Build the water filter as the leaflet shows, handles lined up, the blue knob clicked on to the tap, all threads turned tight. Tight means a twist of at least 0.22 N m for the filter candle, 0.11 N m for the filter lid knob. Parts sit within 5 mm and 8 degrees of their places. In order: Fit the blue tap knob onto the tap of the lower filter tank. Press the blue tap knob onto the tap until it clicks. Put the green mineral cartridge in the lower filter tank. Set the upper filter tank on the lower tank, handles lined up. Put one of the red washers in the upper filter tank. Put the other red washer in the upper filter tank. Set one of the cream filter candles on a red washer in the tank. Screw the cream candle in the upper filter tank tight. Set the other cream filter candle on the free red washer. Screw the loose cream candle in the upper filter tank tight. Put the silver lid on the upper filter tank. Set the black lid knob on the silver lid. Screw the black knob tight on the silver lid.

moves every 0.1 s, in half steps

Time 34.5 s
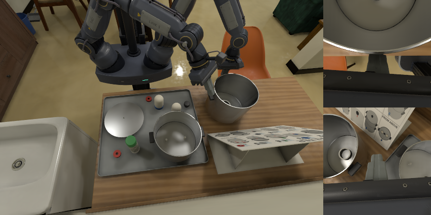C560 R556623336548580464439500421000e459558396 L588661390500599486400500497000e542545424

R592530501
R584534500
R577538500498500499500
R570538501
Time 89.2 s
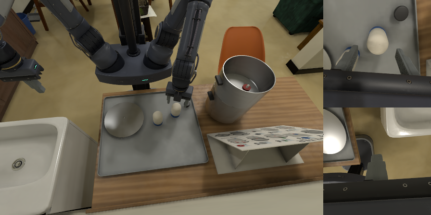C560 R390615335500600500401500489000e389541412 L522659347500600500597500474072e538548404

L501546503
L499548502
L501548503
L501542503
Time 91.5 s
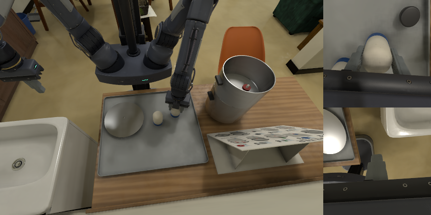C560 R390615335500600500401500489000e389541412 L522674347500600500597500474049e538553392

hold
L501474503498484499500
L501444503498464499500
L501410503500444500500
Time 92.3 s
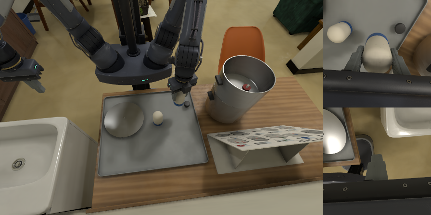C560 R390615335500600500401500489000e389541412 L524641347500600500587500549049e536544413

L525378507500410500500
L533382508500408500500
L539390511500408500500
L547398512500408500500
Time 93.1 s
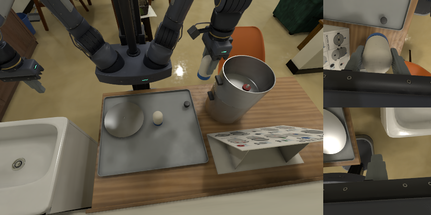C560 R390615335500600500401500489000e389541412 L548600352499600500473500596049e538543430

L616456527500410500500
L620470529500412500500
L618480528501410498500
L602494524501414498500
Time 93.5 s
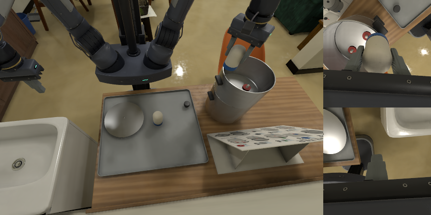C560 R390615335500600500401500489000e389541412 L572595358499600500420500561049e539543429

L581508518501424498500
L551524511500440500500
L525530507498458499500
L507520505499478497500
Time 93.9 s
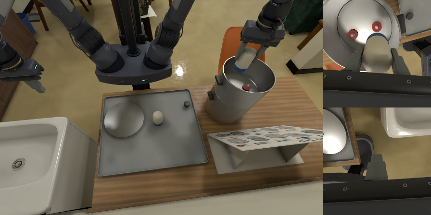C560 R390615335500600500401500489000e389541412 L582600360500600499403500525049e539543426

L501506503
hold
hold
L496518494501494503500
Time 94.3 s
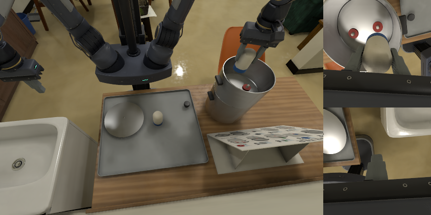C560 R390615335500600500401500489000e389541412 L582601360500600499403500524049e539543426

L495540485501488503500
L496564483502488501500
L496574488500492500500
L496574494
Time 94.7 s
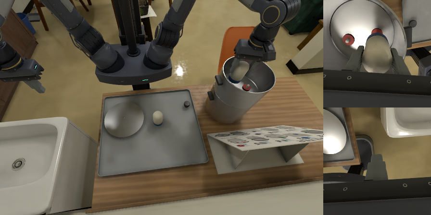C560 R390615335500600500401500489000e389541412 L581615356499600500401499517049e540544422

L498564499498498499500
L499548502
L499534502
L499526502500500500500
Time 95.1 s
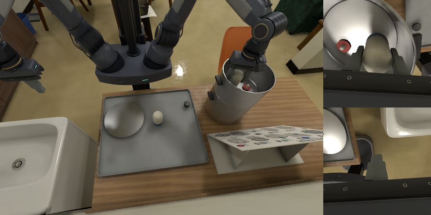C560 R390615335500600500401500489000e389541412 L581625356499600500401499516049e540544420

L499522504
L499514504
hold
hold
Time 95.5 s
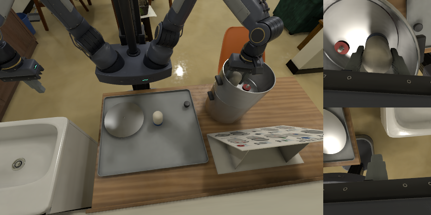C560 R390615335500600500401500489000e389541412 L581627356500600500401500516049e540545419

L499500502499546502500
L499500502499594502500
L499500502499614502500
L499500502499616502500
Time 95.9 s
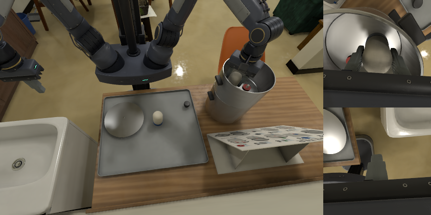C560 R390615335500600500401500489000e389541412 L581627356500600500430500571049e541545419

L499500502499616502500
L499500502499616502500
L499500502499616502500
L499500502499616502500
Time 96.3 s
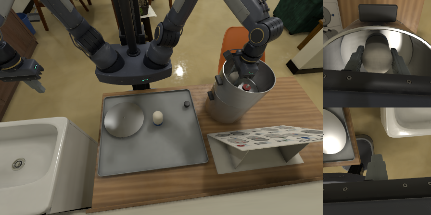C560 R390615335500600500401500489000e389541412 L581627356500600500507500600049e542545420

L499500502499614502500
L499500504501614503500
L499500504501618503500
L499500504501616503500
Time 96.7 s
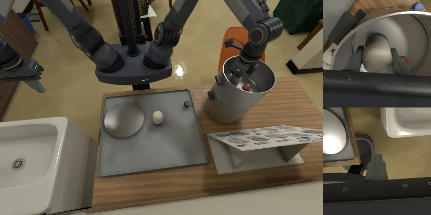C560 R390615335500600500401500489000e389541412 L581627356500600501579499562049e543545421

L499500504501614503500
L499500504501616503500
L499500502501616503500
L499500502501618503500
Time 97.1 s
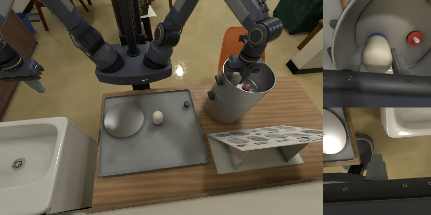C560 R390615335500600500401500489000e389541412 L581628356501600501599499484049e544546421

L501500503501616503500
L501500503501616503500
L499500502501616503500
L499500502501618503500
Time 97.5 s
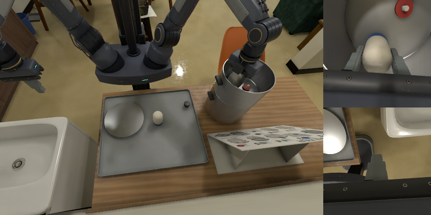C560 R390615335500600500401500489000e389541412 L581628356501600500553499415049e545546422

L499500502501616503500
L499500502501608503510
L501500503501568503500
L501500503501526503500
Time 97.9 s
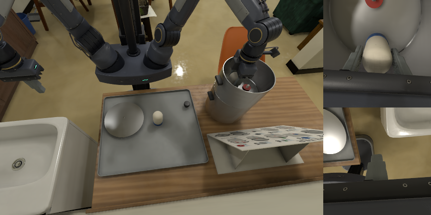C560 R390615335500600500401500489000e389541411 L581628356501600500495500400059e545546423

hold
L499498502502492501500
L499498504500454500500
L497498503500410500500
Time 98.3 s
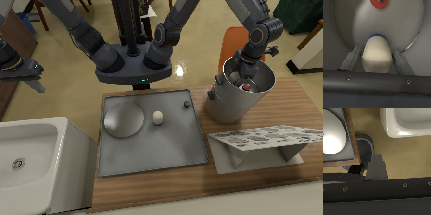C560 R390615335500600500401500489000e389541412 L581628356500600500515500401059e546546422

L499498504500388500500
L499498502501384498500
L499498502501384498500
L497498501502384501500
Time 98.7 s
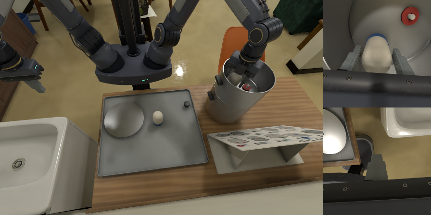C560 R390615335500600500401500489000e389541412 L581628356500600500583500445059e545546422

L497498501500384500500
L499500502500382500500
L499498504500384500500
L499498504502384501500
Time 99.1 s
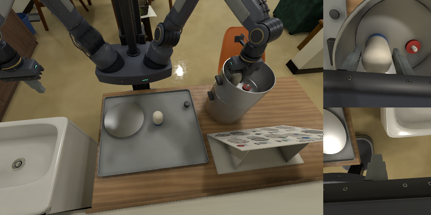C560 R390615335500600500401500489000e389541412 L581628356500600501597500526059e544546421

L499498502503384499500
L499498502501384498500
L497498501501382498500
L499498502500384500500
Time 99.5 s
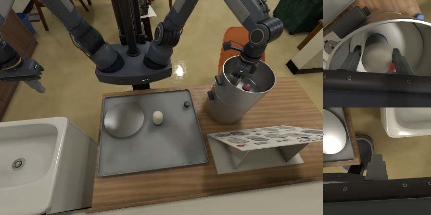C560 R390615335500600500401500489000e389541412 L581628356499600501546499589059e543545420

L499498502500384500500
L499498502500382500500
L497498501500382500500
L500500500501382498500
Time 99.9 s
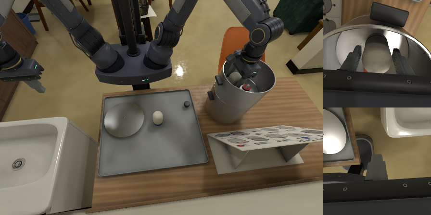C560 R390615335500600500401500489000e389541412 L581628356499600500464499593059e542545419

L499500502501384498500
L499498502500386500500
L499498502500384500500
L500498500500390500482
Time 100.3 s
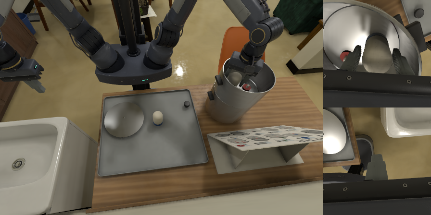C560 R390615335500600500401500489000e389541412 L581628356499600500407499537059e541545419

L499498502500430500500
L499498502500472500500
hold
hold
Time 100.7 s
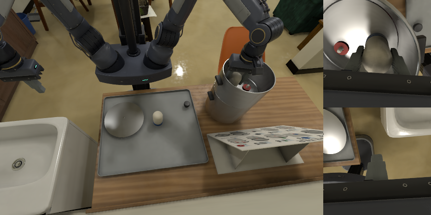C560 R390615335500600500401500489000e389541412 L581628356499600500401499516049e540545418

hold
L499498502500500500500
hold
L499498502500500500504
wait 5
L499500502500546500500
L499502502500592500500
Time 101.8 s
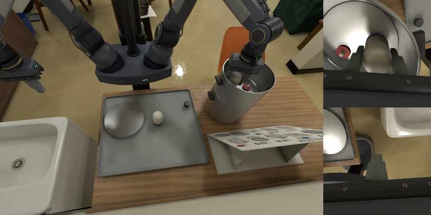C560 R390615335500600500401500489000e389541412 L581628356499600500407499537049e541545419

L499502502500614500500
L499502502500616500500
L499502502497618501500
L499502502497616501500
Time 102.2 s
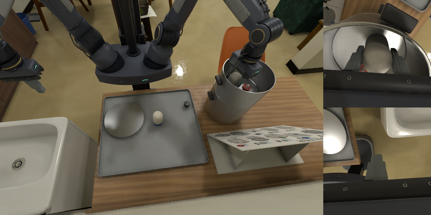C560 R390615335500600500401500489000e389541411 L581628356499600500464499593049e542545419

L499502502499618502500
L499502504499618502500
L499502504499618502500
L499502502499616502500
